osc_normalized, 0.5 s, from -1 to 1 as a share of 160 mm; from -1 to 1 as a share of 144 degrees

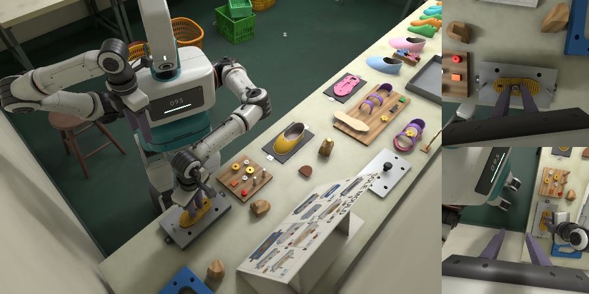R 300 -150 309, 0 0 -100, 94 35 0, 57. L 468 -69 53, 0 0 -100, 57 -82 0, 27. Base. Camera 943 -150 954, -59 23 -77, 40 92 -4

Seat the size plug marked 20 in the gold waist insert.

[0.000, 0.000, 0.000, 0.000, 0.000, 0.000, 0.10, -0.001, 0.001, 0.068, 0.000, 0.003, 0.000, 1.00, 0.000, 0.000, 0.000]
